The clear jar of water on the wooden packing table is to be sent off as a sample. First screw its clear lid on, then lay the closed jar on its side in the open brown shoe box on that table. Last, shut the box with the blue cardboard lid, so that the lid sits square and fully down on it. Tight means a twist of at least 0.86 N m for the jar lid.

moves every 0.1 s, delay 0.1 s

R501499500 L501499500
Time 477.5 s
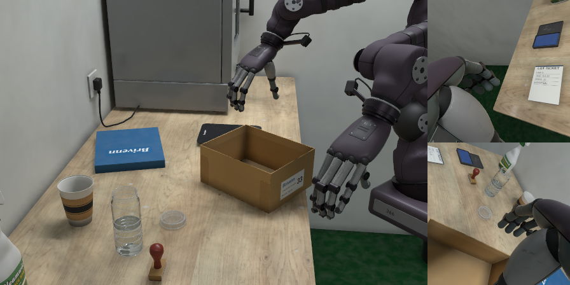C524 R528613574500600500422500438114t515476637i521609641m504609641r487610636l472611618e635537586 L557611449500600500578500562114t515524637i521391641m504391641r487390636l472389618e652550517

hold
Ri501500500r500488501l500497502
Ri502500500m501500500r501451491l498472508
R502499499m502500500r502429464l501433494
Ri502500500m502500500r504440438l505424460
Rr503471451l507454439
Rl504487453
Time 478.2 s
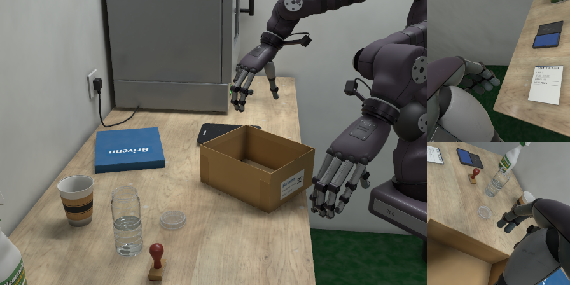C524 R528613574500600500422500438114t515475637i523609641m506609641r490533588l475533597e635537586 L557611449500600500578500562114t515524637i521391641m504391641r487390636l472389618e652550517

Rr500499492l502502483
Rr500501493l501501495
R494500493500501500500
R482501482500502500500l500501497
R468503468500504500500
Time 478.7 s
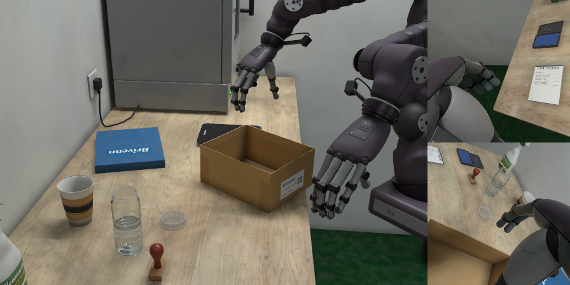C524 R527613573500600500422500438114t515475637i524609641m506609641r492532570l478531564e633537586 L557611449500600500578500562114t515524637i521391641m504391641r487390636l472389618e652550517

R457505457500506500500
R450506451500507500500
R447506449500507501500
R447506448500507501500
R447506448500507501500
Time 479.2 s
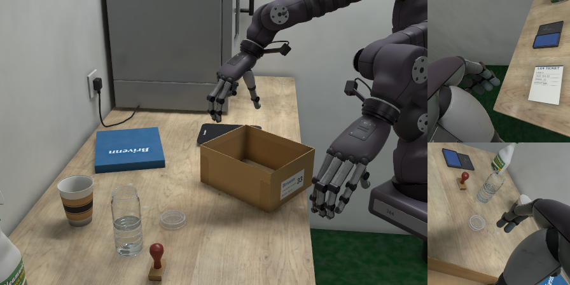C524 R509615556501600500417501445114t515475637i524609641m506609641r492533570l478532563e614537581 L557611449500600500578500562114t515524637i521391641m504391641r487390636l472389618e652550517

R447505447500507501500
R446505447500507502500
R447505447500507502500
R447506448500507502500
R447505447500507501500
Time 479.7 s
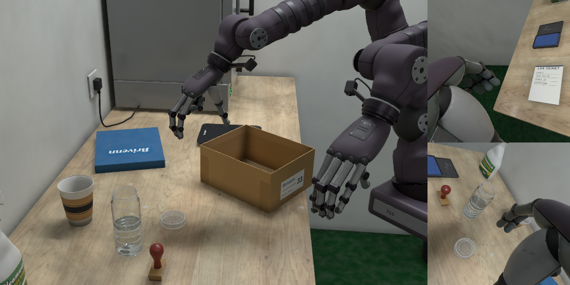C524 R487618535501600500412501453114t515475637i524609641m506609641r492533570l478532563e592543574 L557611448500600500578500562114t515524637i521391641m504391641r487390636l472389618e652550517

R446505447500507501500t500501500m500499500
R448505450500507501500
R451505453500507502500t500503501i500499500
R460504461500506502500i500497500m500497500
R470503470t500504502i500499500m500499500
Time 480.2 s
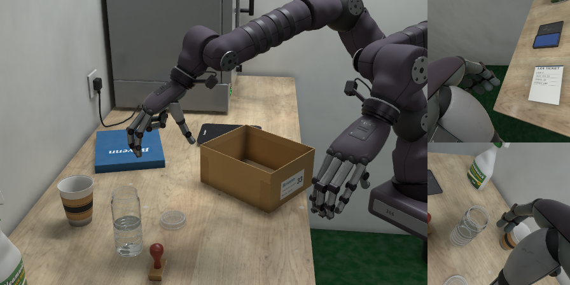C524 R465620515501600500408501461114t515477638i524608641m506609641r492533570l478532563e573554559 L557611448500600500578500562114t515524637i521391641m504391641r487390636l472389618e652550517

R480501479500503501500i500495500m500495500
R486500485500502501500t500508502i500498500m500498500l500500499
R488500487500502501500t500503501i500495500m500495500l500499500
R489500488t500502501i500499500m500498500l500499500
R489501489500502500500t500510502i499493501m500493500r500500498l500500498
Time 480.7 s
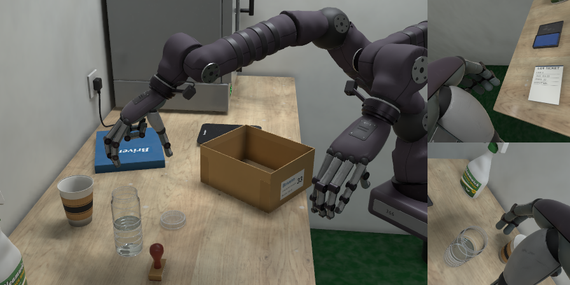C524 R457621507500600500406500465104t515484640i524603641m506603640r492533570l478531562e566560552 L557611449500600500578500562114t515524637i521391641m504391641r487390636l472389618e652550517

R490500489t500503499i500495500m500495500r500499500l500501500
R490500488500502500500t500500499m500495500r500500501
R490500488t500497498i500497499m500495500
R489500488500502501500t500505499i500496500m500495500
R489500489t500506499i500495500m500495500
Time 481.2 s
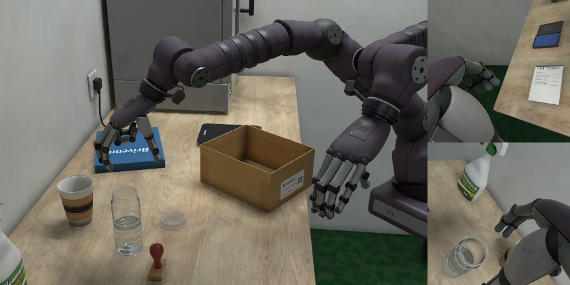C524 R452622502501600500405501467094t515487640i524596641m506595640r492532570l478532562e562566547 L557611449500600500578500562114t515524637i521391641m504391641r487390636l472389618e652550517

R490500489t500504500i500495500m500495500
R492500491500501500500t500503500i500495500
R495500493500501500500t500507501m500496500r500500498l500500499
Rt499502500m500499500r500499500l500499500
Rt500507501i500495500m500495500r500500498l500500499
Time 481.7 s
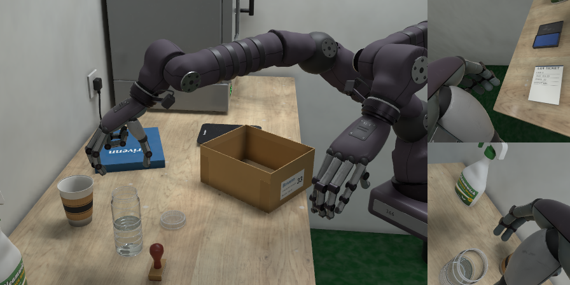C524 R448623498500600500405501469078t515496641i524589641m506589641r492533570l478532562e559572542 L557611448500600500578500562114t515524637i521391641m504391641r487390636l472389618e652550517

Rt500497499i501500500m500501500r500500501l500500501
Ri500501500
hold
hold
hold
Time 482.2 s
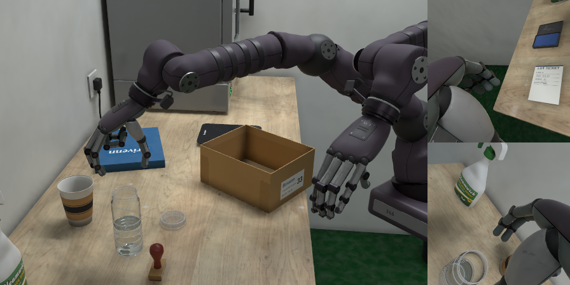C524 R448623498500600500405500469080t515494640i524589641m506589640r492532570l478532563e559572542 L557611448500600500578500562114t515524637i521391641m504391641r487390636l472389618e652550517

R502498500
R503497499
hold
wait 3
R502512500
R502525500t500501500
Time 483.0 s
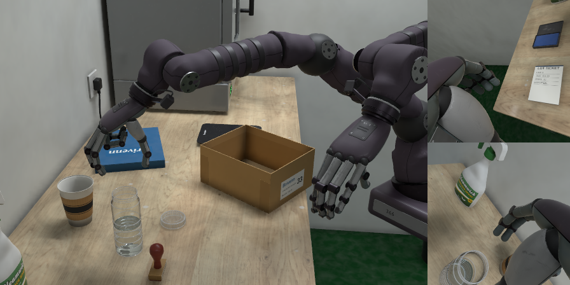C524 R448623498500600500405500469080t515494640i524589641m506589640r492532570l478532563e559572542 L557611449500600500578500562114t515524637i521391641m504391641r487390636l472389618e652550517

R502535500t500505501i500498500m500497500r500500499l500500499
R502535500t500503500r499500500l500500499
R502529499t500507501i500496500m500496500r500500499
R502524500t500501499i500498500m500498500r500500501l500500501
R502518500t500504500i500497500m500497500r500500499l500500499
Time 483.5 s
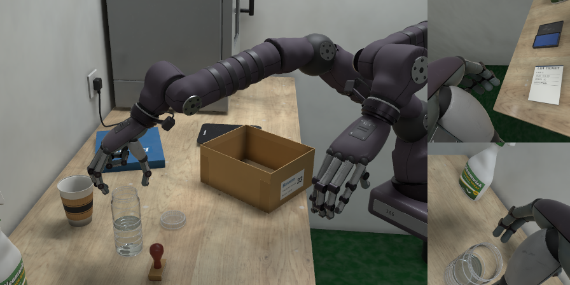C524 R448636498500600500405500469070t515500640i524586641m506585641r491532570l478532562e558572543 L557611448500600500578500562114t515524637i521391641m504391641r487390636l472389618e652550517

R502514500t500497499i500499500m501500500r500500501l500500501
R502509500t500498500e497503503
Ri500501500m500501500l500500501
hold
hold
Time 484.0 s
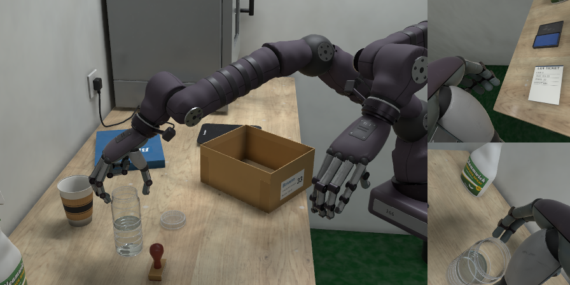C524 R448640498500600500405500469072t515498640i524585641m506585641r491532571l478532563e558573544 L557611449500600500578500562114t515524637i521391641m504391641r487390636l472389618e652550517

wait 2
Rt500506500i500495500m500495500
hold
Ri500495500m500495500
Rt500503500i500495500m500495500
Ri500495500m500495500
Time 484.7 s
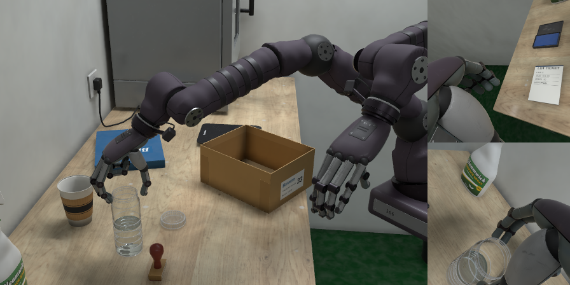C524 R448640498500600500405500469061t515504640i524580641m506580641r491532571l478532563e558573544 L557611448500600500578500562114t515524637i521391641m504391641r487390636l472389618e652550517

Rt499502500i500495500m500495500
Rt499502500i500495500m500501500
Rt500503500i500495500m500502500
Rt500500499i500499500m500499500
Rt501511499i499494498m500492498r500500498l500500498
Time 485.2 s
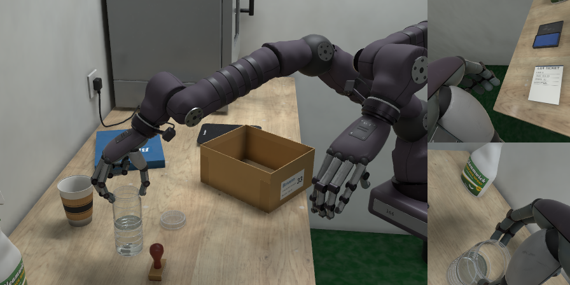C524 R448640498500600500405500469055t515506640i524575641m506578641r491532571l478532563e558573544 L557611448500600500578500562114t515524637i521391641m504391641r487390636l472389618e652550517

Rt501524497i499487497m500486496r500500496l500500497
Rt502534494i498482495m500483494l500500497
Rr500500496l500500497
Rt502534493i498481495m500483495r500501496l500501497
Rl500501497
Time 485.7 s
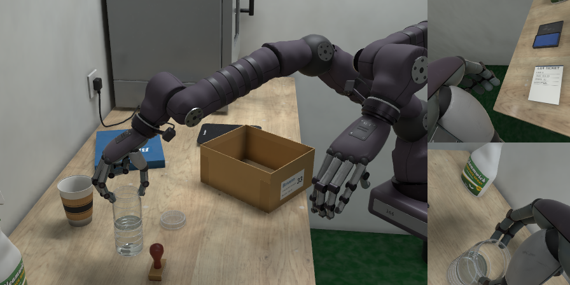C524 R448640498500600500405500469050t515509640i524574640m506574640r491532566l478532559e558573544 L557611449500600500578500562114t515524637i521391641m504391641r487390636l472389618e652550517

Rr500501497l500501497
Rr500501497l500501497
hold
R502498500r500501497l500501497 L502500500501500501500
R503493500 L501504503504499505500
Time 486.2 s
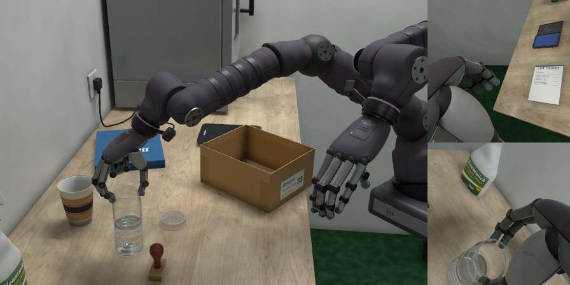C524 R448640498500600500405500469050t515509640i524574640m506574640r491534561l478534554e558573544 L557611449500600500578500562114t515524637i521391641m504391641r487390636l472389618e652550517

R506487500500499500500r500501497l499501498 L500510506508498509500
R514482501500497501500 L499516510513497515500
R523480502500495501500r499502499l499501499 L499520512517496519500
R534482503500492501500 L498524514519495522500
R543487503500490500500 L498526515520494523500
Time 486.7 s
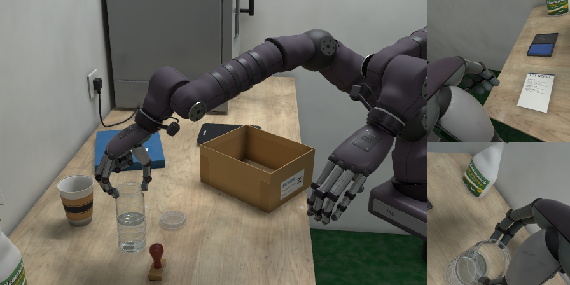C524 R452636498500600500406500466050t515509640i524574640m507574640r491536558l477535552e562566547 L555617452484598514576503565114t515524637i521391641m504391640r487390636l472389618e658544511

R549491503500488500500 L497528516521494524500
R550495502500487499500 L497527516521494523500
R542496501499490499500 L499522512517495518500
R530497499499493499500 L500513509512496513500
R521498499500495500500 L501511506508498509500
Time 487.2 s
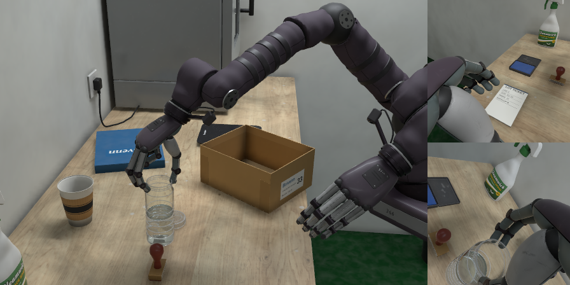C524 R470633499500600500412500452050t515509640i524574640m507574640r490537558l477535552e572554556 L551627460455581537569506572114t515524637i521391641m504391640r487390636l472389618e666536485

R517498499500496500500 L500510506506498507500
R516498499500496500500 L501507504505498507500
R516497498500496499500 L501505504505498507500
R516497499500496499500 L501503504506499507500e506509450
R521498497500495500500 L500506506508498509500e501512453
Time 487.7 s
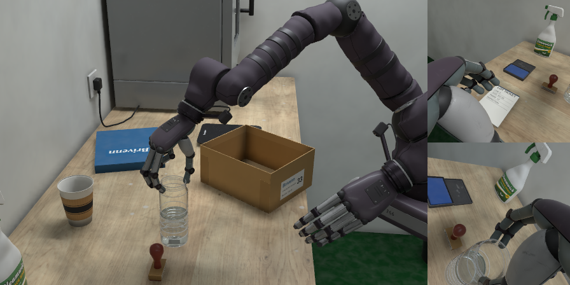C524 R476633499500600500415500447050t515509640i524574640m507574640r490537558l477535552e575552558 L551631462446573541566507574114t515524637i521391641m504391640r487390636l472389618e669537462

R527498496500493500500t503533493 L498511508511497513500e493515457
R534497495500492500500 L497516512513497516500
R541498494500490500500 L496520516516496520500
R546499492500488500500 L495523519519496522500t500499500r500501500
R550500489500487500500 L495525520520496523500i500501500m500501500
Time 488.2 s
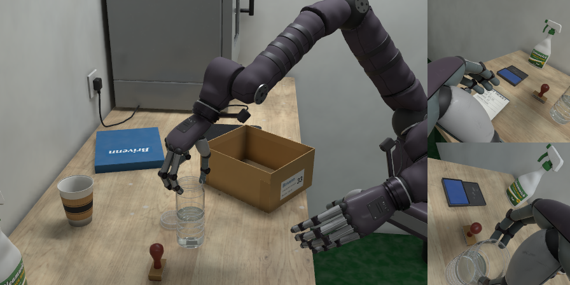C524 R488633497500600500421500438050t515509640i524574640m507574640r490537558l477535552e582547563 L548636466432555548562507578114t515524637i521391641m504391640r487390636l472389618e662545447

R552501488500487499500 L496525519520496522500t500498501i500503500m500503500r500503500l500502501
R552501487500487499500 L497522517517497519500r500502500
R552502486500487499500 L498519514514497515500t500497501i500504500m500504500r500504500l500503502
R551502486500487500500 L498515510511497512500t500497501
R551502486500487500500 L498513508509498509500t500496501i500504500m500504500r500504500l501504501
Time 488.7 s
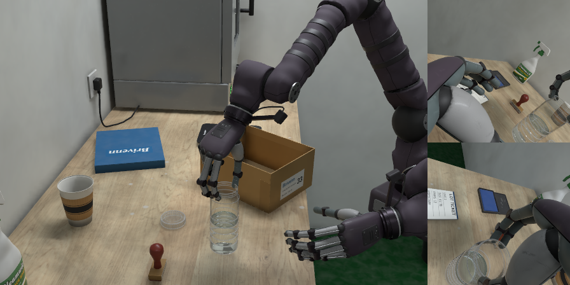C524 R508634492500600500434500425050t515509640i524574640m507574640r490537558l477535552e591542567 L545643473419523554556504583111t515521639i521395641m504395640r488394636l472391619e645560436

R549503486500487500500 L499511507507498508500t500493502i500502500m500501500r500503500
R547504487500488499500 L499510506507498508500t500495501i500503500m500503500r500503500l500502500
R539506489500490499500 L499510507506498508500t500494501i500503500r500504500l500500498
R530508492500492499500 L498509506507498508500t500487503i500507501m500504500r500504500l499500498
R519508494 L499508506506498507500t500499500i500501500m500501500
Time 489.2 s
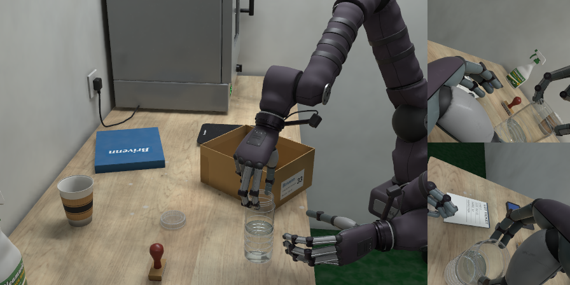C524 R526637487500600500447500415050t516509640i524574640m507574640r490537558l477535552e596540569 L544647475416508553554502584099t515513640i521400641m504399640r488399636l473399623e636570433

R511508497500497500500 L499507505505499505500t500492501i500506500m500504500l500500499
R505506499 L501504504503499504500t500507497i500500499r500501500
R503503500 L501502502t500498500i500504500
Lt500507498i500498500
hold
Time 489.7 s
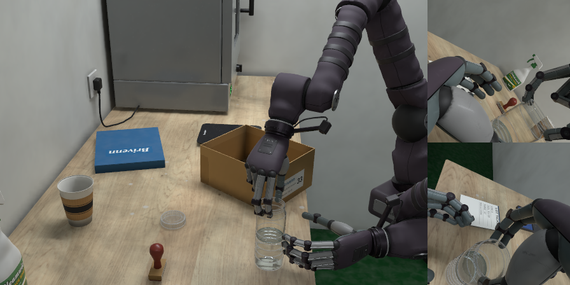C524 R529640486500600500450500413050t516509640i524574640m507574640r490537558l477535552e596540569 L544649477415500552552500585091t515509641i521405641m504403640r488402636l473399621e633576433

hold
hold
hold
L502498500
R500499501
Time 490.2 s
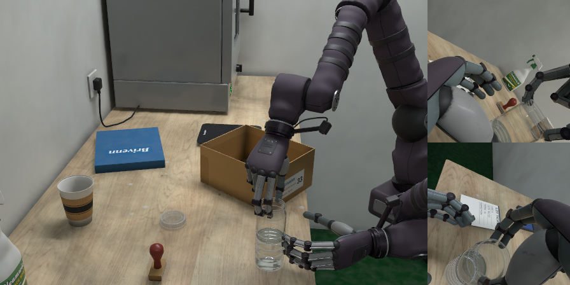C524 R530640486500600500450500413050t516509640i524574640m507574640r490537558l477535552e596540569 L544649477415500552552500585096t515514639i521403641m504403640r488402636l473399621e633576433

hold
hold
hold
L492506506t500498500r500502500l500502500
R502498500 L482512512r500504500l500503500
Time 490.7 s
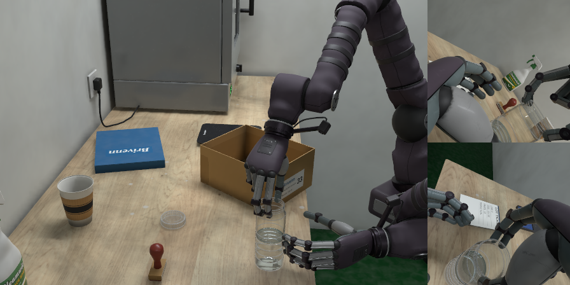C524 R529640486500600500450500413050t516509640i524574640m507574640r490537558l477535552e595540569 L544649477415500552552500585096t515514639i521403641m504403640r488402636l473399621e632576433

L472515519t500492501i500503500m500502500r500503500
L468514521t500497500i500504500m500504500r500503500l500502500
L469509521t500493501m500502500
L471505519t500501500i500503500m500503500r500502500l500502500
L472501518t500496501i500503500
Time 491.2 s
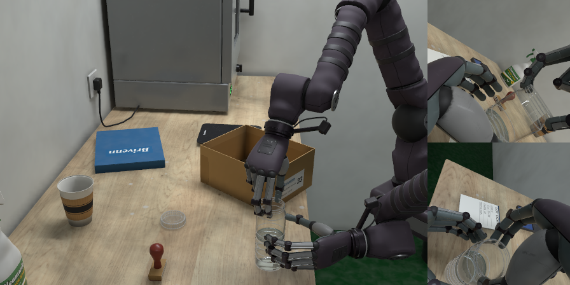C524 R529640486500600500450500413050t516509640i524574640m507574640r490537558l477535552e596540569 L532654484415500552552500585085t515506640i521407641m504406640r488406636l473403621e624584438

L473499518t500502500i501500500m499500500r500501500
L476499516t500497500i500501500m500501500l500501500
L479499514t500503499e490504514
L487499509t500498500i500503500m500502500
Lt500502499i500501500m500501500
